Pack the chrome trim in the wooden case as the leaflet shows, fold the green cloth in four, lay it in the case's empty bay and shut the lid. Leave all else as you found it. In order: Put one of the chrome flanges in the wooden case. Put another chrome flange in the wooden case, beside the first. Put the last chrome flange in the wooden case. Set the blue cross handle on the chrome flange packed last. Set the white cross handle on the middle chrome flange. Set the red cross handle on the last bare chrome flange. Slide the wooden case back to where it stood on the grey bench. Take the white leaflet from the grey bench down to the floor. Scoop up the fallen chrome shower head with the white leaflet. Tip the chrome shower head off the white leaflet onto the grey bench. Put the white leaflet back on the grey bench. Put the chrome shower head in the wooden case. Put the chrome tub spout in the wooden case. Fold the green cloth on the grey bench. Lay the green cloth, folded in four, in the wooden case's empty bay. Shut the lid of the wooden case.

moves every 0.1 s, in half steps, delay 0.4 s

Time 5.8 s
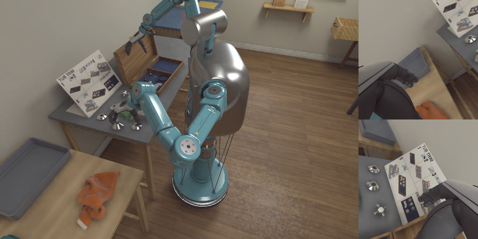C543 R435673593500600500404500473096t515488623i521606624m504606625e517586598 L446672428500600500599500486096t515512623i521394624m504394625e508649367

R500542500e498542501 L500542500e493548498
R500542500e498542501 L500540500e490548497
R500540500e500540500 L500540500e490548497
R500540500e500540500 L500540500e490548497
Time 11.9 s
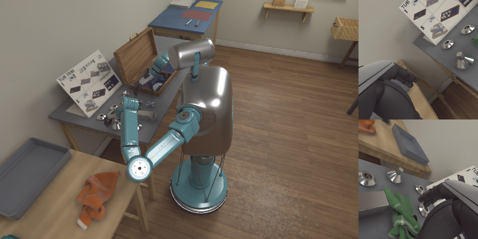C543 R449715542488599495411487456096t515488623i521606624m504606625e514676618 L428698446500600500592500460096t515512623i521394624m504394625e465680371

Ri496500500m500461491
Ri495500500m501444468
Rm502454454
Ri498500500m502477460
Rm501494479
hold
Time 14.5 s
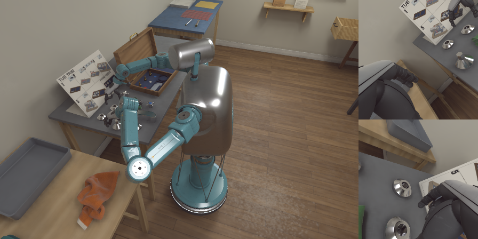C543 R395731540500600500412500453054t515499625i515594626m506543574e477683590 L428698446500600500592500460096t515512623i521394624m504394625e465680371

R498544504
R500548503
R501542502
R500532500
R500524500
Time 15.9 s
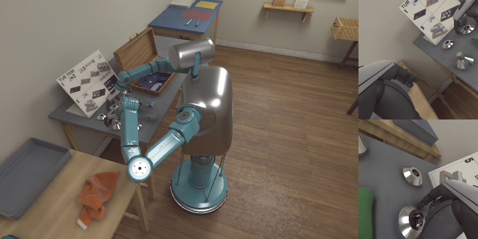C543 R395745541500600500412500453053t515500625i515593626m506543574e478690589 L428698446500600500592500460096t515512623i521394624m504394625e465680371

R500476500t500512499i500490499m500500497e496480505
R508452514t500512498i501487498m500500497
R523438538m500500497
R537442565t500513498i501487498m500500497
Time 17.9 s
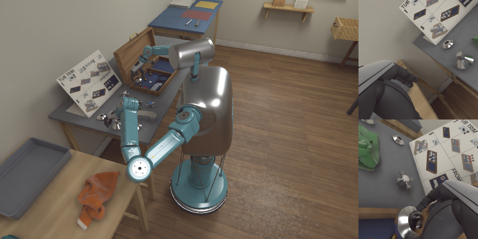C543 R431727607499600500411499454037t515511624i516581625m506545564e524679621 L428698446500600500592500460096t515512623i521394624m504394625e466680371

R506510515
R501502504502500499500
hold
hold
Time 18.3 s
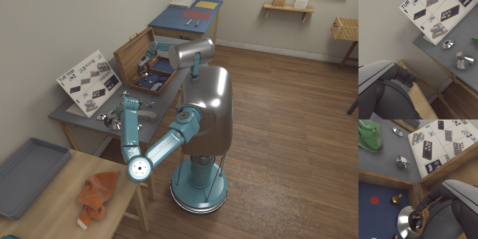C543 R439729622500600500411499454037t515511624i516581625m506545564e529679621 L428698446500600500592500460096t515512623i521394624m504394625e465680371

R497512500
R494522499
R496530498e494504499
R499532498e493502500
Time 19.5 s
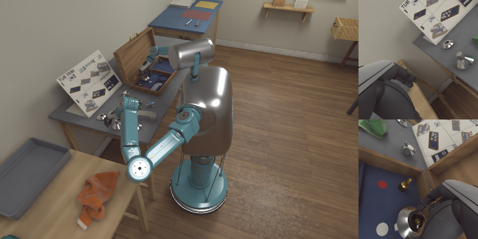C543 R438740623500600500411500454037t515511624i516582625m506545564e527681621 L428698446500600500592500460096t515512623i521394624m504394625e465680371

Rt500503500i500497500m500500499
Rt500499500i500501500m500500501
Rt500499500i500501500m500500501
Rt500499500i500502500
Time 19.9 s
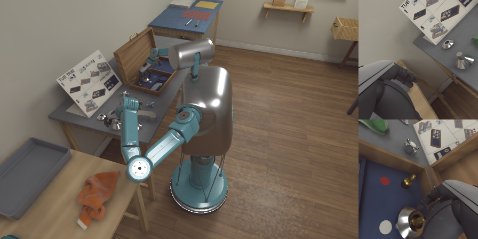C543 R438743623500600500411500454038t515510624i515582625m506545563e526682621 L428698446500600500592500460096t515512623i521394624m504394625e465680371

Rt500498500i500503500
Rt500497500i500504500
Ri500504500
Ri501504500
hold
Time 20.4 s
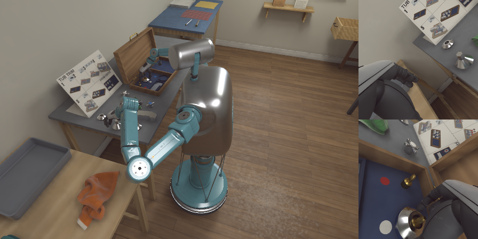C543 R439743624500600500411500454041t515508624i515584625m506545564e527682621 L428698446500600500592500460096t515512623i521394624m504394625e465680371

R500498500
R500482500
R498462497m500500501
R490444480i499499500m500499505
R480440457t500497500i499502500m500500506
R468458431499502498500t500493500i499506500m500500506
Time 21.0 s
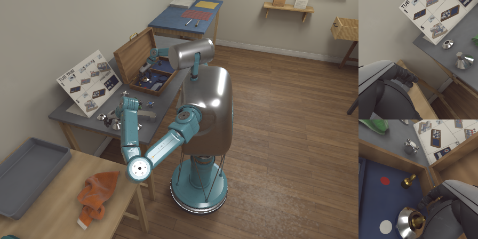C543 R439742623500600500411500454046t515506624i516589625m506545564e527681621 L428698446500600500592500460096t515512623i521394624m504394625e465680371

R459480413499504498500m500500505
R453494405500504500500m500499504e461500492
R450496405e454500489
R450498405498504501500e446502485
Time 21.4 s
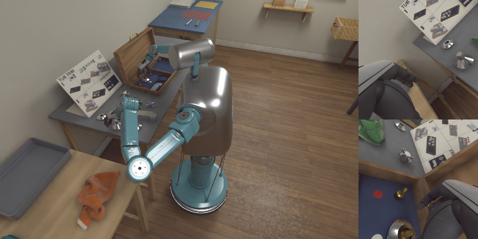C543 R436731618500600500411500454047t515504624i515590625m506544569e525679621 L428698446500600500592500460096t515512623i521394624m504394625e465680371

R449500406498506501500m500500501
R447498407500506500500
R447498407500506500500
R444500407500508500500
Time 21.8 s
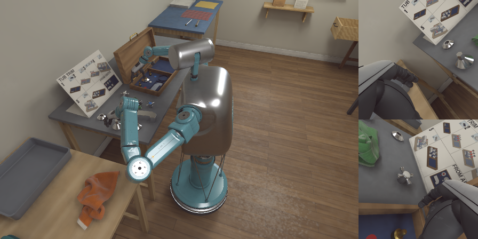C543 R426730598501600500410501457055t515499624i515594625m506543573e516680619 L428698446500600500592500460096t515512623i521394624m504394625e465680371

R444502409498508501500
R444502409498506501500e431500455
R446504408500506500500
R446504408501506502500
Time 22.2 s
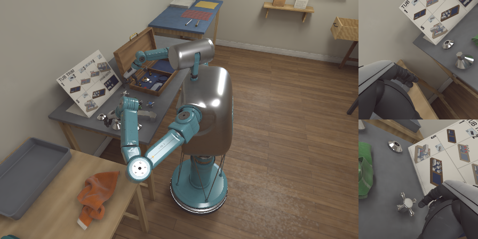C543 R415730578501600500408501461055t515499624i515594625m506543574e501681612 L428698446500600500592500460096t515512623i521394624m504394625e465680371

R447504407
R447500407498504501500
R447498407500506500500
R447496407e446492418
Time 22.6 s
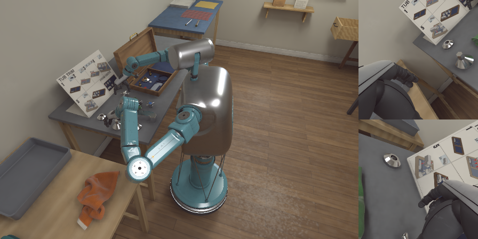C543 R403730559501600500406501465055t515499624i515594625m506543574e486682601 L428698446500600500592500460096t515512623i521394624m504394625e465680371

R448494409501504502500e448488411
R448492409500504503500e454490407
R451496412
R463506431500502500500
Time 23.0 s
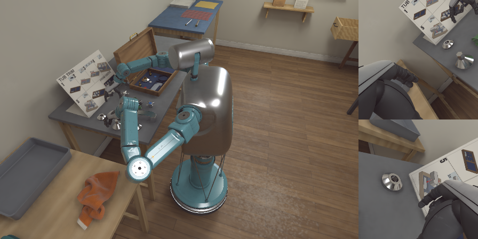C543 R392730539501600500405501469055t515499624i515594625m506543574e473682585 L428698446500600500592500460096t515512623i521394624m504394625e465680371

R474514452
R488514477500502503500
hold
hold
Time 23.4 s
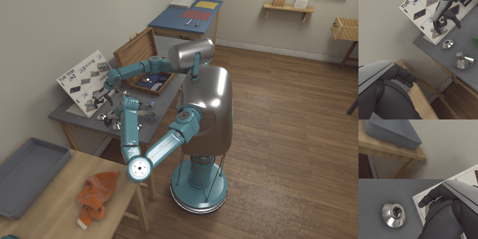C543 R381729520501600500404501471055t515499624i515594625m506543574e465680565 L428698446500600500592500460096t515512623i521394624m504394625e465680371

R500500500500500500500
hold
hold
R497512502
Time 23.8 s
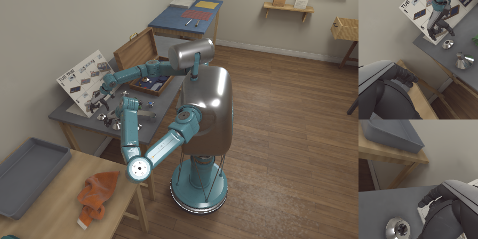C543 R379731516500600500404500472055t515499624i515594625m506543574e464681561 L428698446500600500592500460096t515512623i521394624m504394625e465680371

R496528505
R498542504
R498546504
R498542501
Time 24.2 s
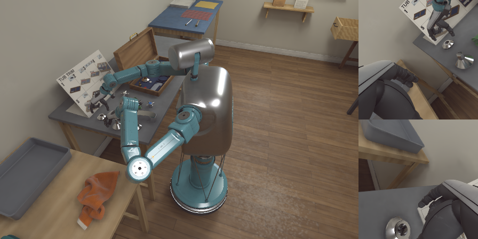C543 R379732516500600500404500472055t515499624i515594625m506543574e464682560 L428698446500600500592500460096t515512623i521394624m504394625e465680371

R498534501
R500524500
R500516500
R500508500
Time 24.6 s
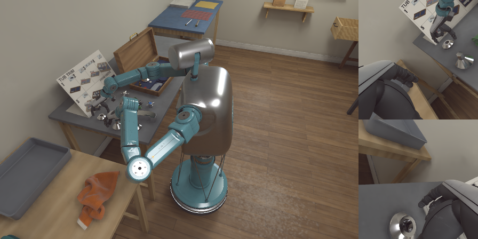C543 R378740517500600500404500472055t515499624i515594625m506543574e465686559 L428698446500600500592500460096t515512623i521394624m504394625e465680371

hold
hold
Rt500503500i500497500
Rt500508500i500491500
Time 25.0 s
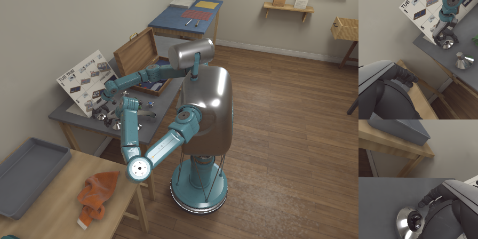C543 R378745517500600500404500472055t515499624i515594625m506543574e465688558 L428698446500600500592500460096t515512623i521394624m504394625e465680371

Rt500512500i500488500
Rt500512500i500488500
Rt500511500i500488500
Rt500510500i500495500
Rt501501500i501497500
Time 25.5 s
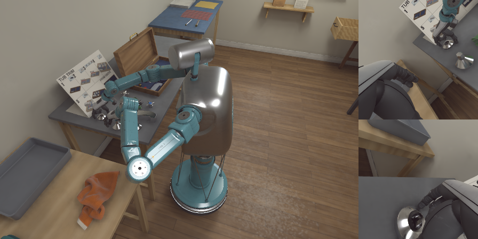C543 R378745517500600500404500472045t515505624i515587625m506543574e465688558 L428698446500600500592500460096t515512623i521394624m504394625e465680371

Rt501506500i501492500m500500498
Rt501511499i501487499m500500497
Rt500512499i501486499m500500497
R500500500t501514499i502486499m500500497
R500484500m500500497
R502464503m500500497
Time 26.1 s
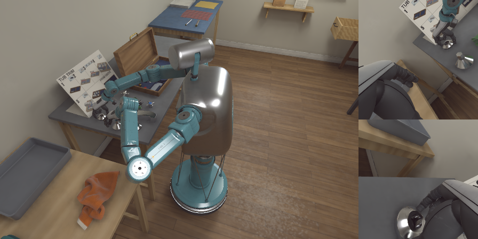C543 R378745517500600500404500472037t515511625i515582625m506543573e465688558 L428698446500600500592500460096t515512623i521394624m504394625e465680371

R515448524m500500497
R529446548e515470579
R543464573i500486498m500500497e528478599
R552484586e540490605
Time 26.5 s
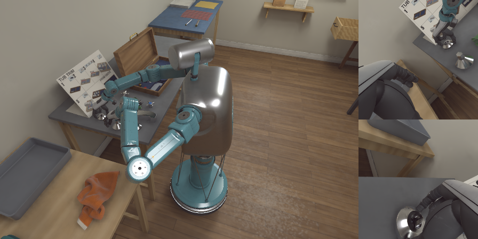C543 R378743517500600500404500472036t515511625i516581626m506543569e465687559 L428698446500600500592500460096t515512623i521394624m504394625e465680371

R559494591m500500497
R559492591
R559488591
R559486591500498497500m500501499
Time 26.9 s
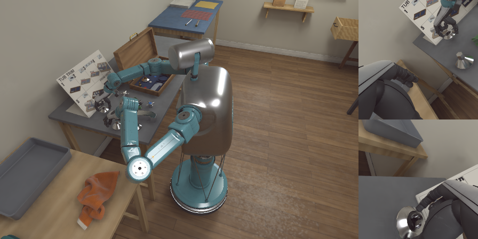C543 R385734528500600500404500472036t515511625i515581626m506543566e470683578 L428698446500600500592500460096t515512623i521394624m504394625e465680371

R556486591500496497500e567490572
R556490591e571486567
R556492591500500500500
R556496591
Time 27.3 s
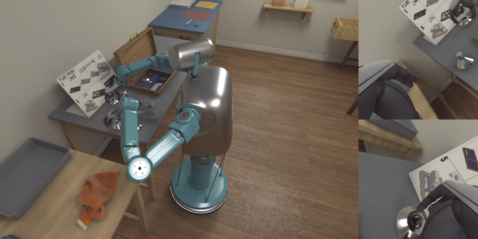C543 R397732547500600500404500472036t515511625i515580625m506543564e483682597 L428698446500600500592500460096t515512623i521394624m504394625e465680371

R556496591499502498500
R554496592
R553492593500502500500
R551490594502502499500
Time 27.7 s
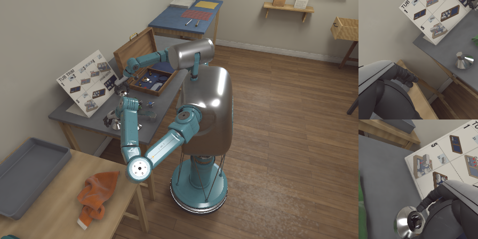C543 R409730566500600500404500471036t515511625i515580625m506544563e498680610 L428698446500600500592500460096t515512623i521394624m504394625e465680371

R550488593
R546492591500502500500
R536504571500502500500
R525514549
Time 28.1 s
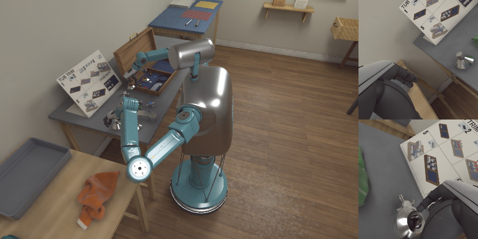C543 R421729586500600500404500472036t515511625i515580625m506544563e514679618 L428698446500600500592500460096t515512623i521394624m504394625e465680371

R511512524
hold
hold
R500500500
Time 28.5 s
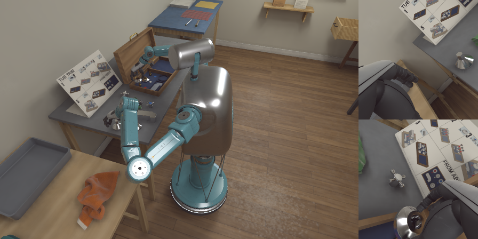C543 R430728602500600500404500473036t515511625i515580625m506544563e524678621 L428698446500600500592500460096t515512623i521394624m504394625e465680371

hold
R500506500
R500516500e497496500
R500526500
R498530501
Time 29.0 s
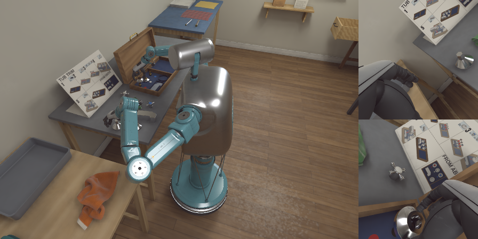C543 R430729604500600500404500473036t515511625i515580625m506544563e524678621 L428698446500600500592500460096t515512623i521394624m504394625e465680371

R500534500
R500534500
R500530500t500514498m500501500
R500526500
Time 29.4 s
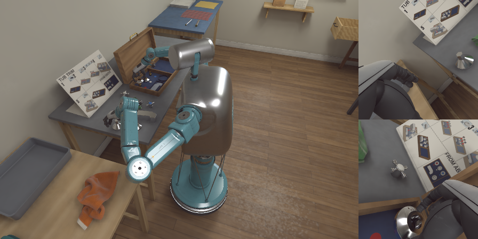C543 R430734604500600500404500473036t515511625i515580625m506544563e524679621 L428698446500600500592500460096t515512623i521394624m504394625e465680371

R500520500
R500516500
R500510500
hold
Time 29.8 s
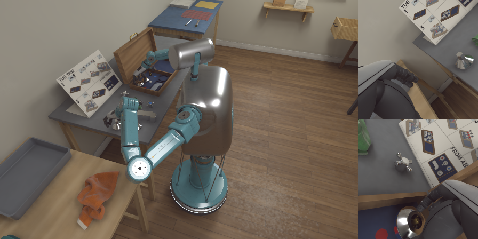C543 R430740604500600500404500473037t515511624i515581625m506545563e523680620 L428698446500600500592500460096t515512623i521394624m504394625e465680371

R500500500t500507500i501493500
Rt500501500i500501500
Rt500499500
Rt500499500i500501500
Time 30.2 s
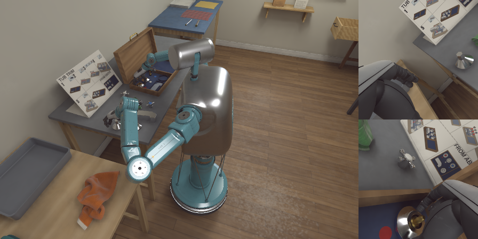C543 R430743604500600500404500473037t515511624i515581625m506545563e523681620 L428698446500600500592500460096t515512623i521394624m504394625e465680371

Rt500498500i500501500
Rt500497500i500503500
Rt500496500i500505500m500499504
Rt500498500m500500506
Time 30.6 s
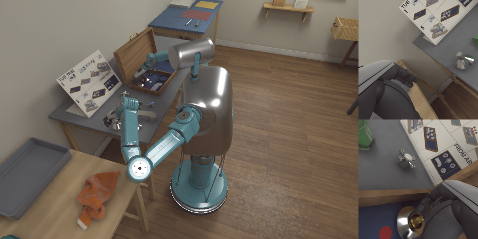C543 R430743604500600500404500473040t515509624i515583625m506545563e523681620 L428698446500600500592500460096t515512623i521394624m504394625e465680371

Ri500502500m500500506
Rm500500506
R500490500m500499505
R500472500m500499504
R502454489
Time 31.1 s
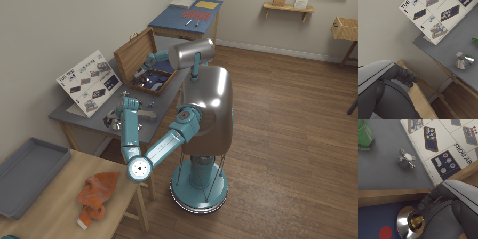C543 R430743604500600500404500473045t515506624i515587625m506545568e523681620 L428698446500600500592500460096t515512623i521394624m504394625e465680371

R503440468
R503444440t500494500i500506500
R503464415t500493500i500507500
R504484399
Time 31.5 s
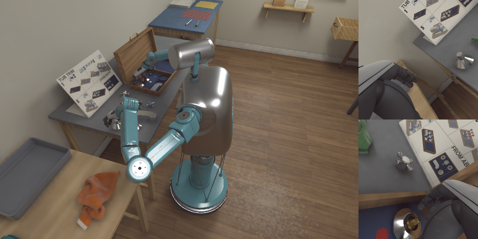C543 R430737604500600500404500473044t515506624i515587625m506544574e524680620 L428698446500600500592500460096t515512623i521394624m504394625e465680371

R505490394e467496493
R505490394500498500500
R508490394499496498500
R508488394499494498500
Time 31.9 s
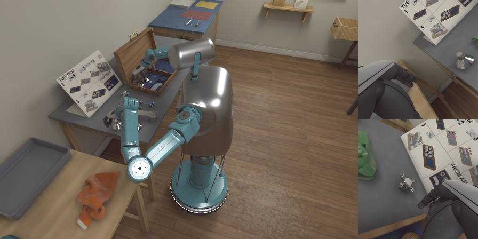C543 R431729587500600500404500473054t515500624i515594625m506544574e522678620 L428698446500600500592500460096t515512623i521394624m504394625e465680371

R506488395
R506490395498496501500
R508492394498496501500
R510496394e431502462
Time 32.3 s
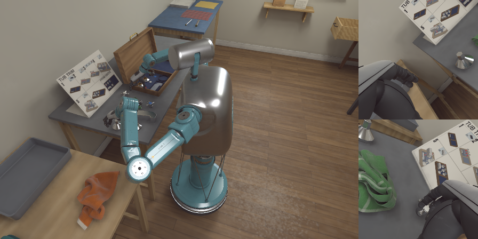C543 R433727565501600500404501471054t515499624i515594625m506544574e513679618 L428698446500600500592500460096t515512623i521394624m504394625e465680371

R510500394500498500500
R510502394
R510504394
R510506394500502500500
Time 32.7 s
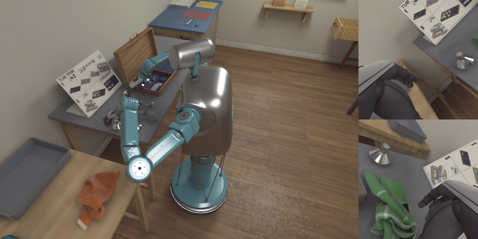C543 R434725543500600500405500469054t515499624i515594625m506544574e499680611 L428698446500600500592500460096t515512623i521394624m504394625e465680371

R510506394500504500500e430508420
R509508396e435506414
R509510396500504500500e441506412
R508518411
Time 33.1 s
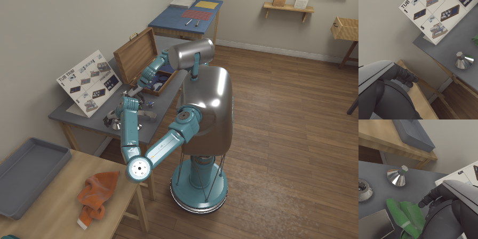C543 R436726521500600500405500469054t515499624i515594625m506544574e483682598 L428698446500600500592500460096t515512623i521394624m504394625e465680371

R506524435498502501500
R505522464
R502512486
hold
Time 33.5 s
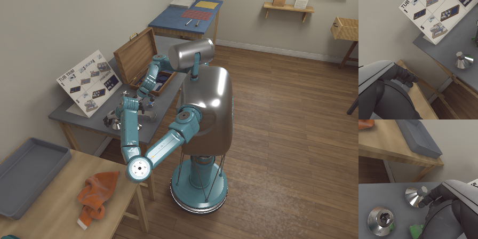C543 R438728500501600501404501471054t515499624i515594625m506544574e471684580 L428698446500600500592500460096t515512623i521394624m504394625e465680371

hold
hold
R501514502
R502528503
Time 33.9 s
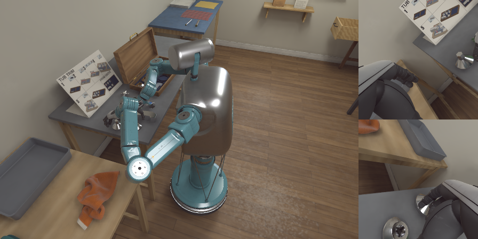C543 R439731495500600500404500472054t515499624i515594625m506544574e469686575 L428698446500600500592500460096t515512623i521394624m504394625e465680371

R502542503
R502548503
R501544502
R500534500
R500522500
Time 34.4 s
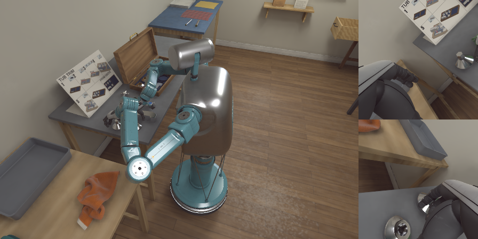C543 R439735495500600500404500472054t515499624i515594625m506544574e470690576 L428698446500600500592500460096t515512623i521394624m504394625e465680371

R500516500
hold
R500504500
hold
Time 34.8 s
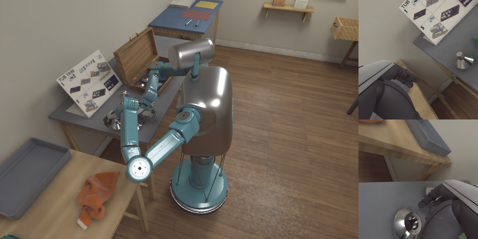C543 R439743495500600500404500472054t515499624i515594625m506544574e472694576 L428698446500600500592500460096t515512623i521394624m504394625e465680371

Rt500506500i500495500
Rt501512500i501489500
Rt501512500i501488500
Rt500512500i500488500
Rt500511500i500488500
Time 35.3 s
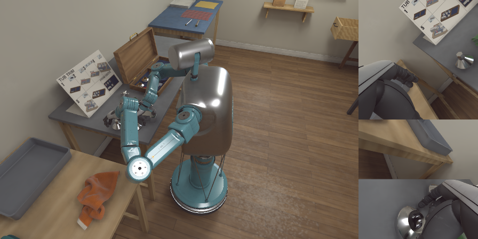C543 R439745495500600500404500472054t515500624i515594625m506544574e472695576 L428698446500600500592500460096t515512623i521394624m504394625e465680371

Rt500502500i500497500
Rt501507500i501493500m500500498
Rt501512499i501488499m500500497
R500492500m500500497e496488501
